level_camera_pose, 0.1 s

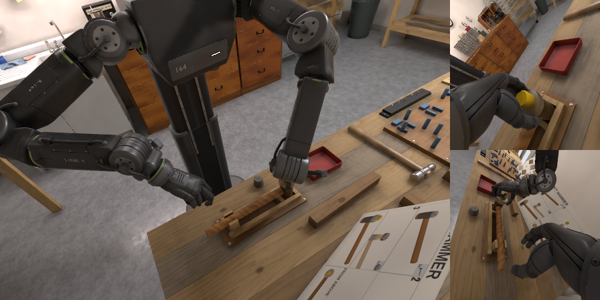R -146 488 329, 0 100 0, 98 0 -19, 44, tips 13 11 104, 20 67 105, 5 68 105, -8 34 56, -18 33 50. L 102 589 441, 1 100 0, 1 0 -100, 52, tips 13 -7 105, 20 -72 105, 5 -71 106, -8 -34 55, -18 -33 50. Base. Camera 688, -10 70 71, 99 15 0
R464622332500600500598500481044t500500500i500500500m500500500r500500500l500500500 L525647360501600500501500400052t500500500i500500500m500500500r500500500l500500500 B500500500

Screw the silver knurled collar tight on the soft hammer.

Rm500499500l499500499 L526647360500600500556500417051m500499500r500501500l500500499
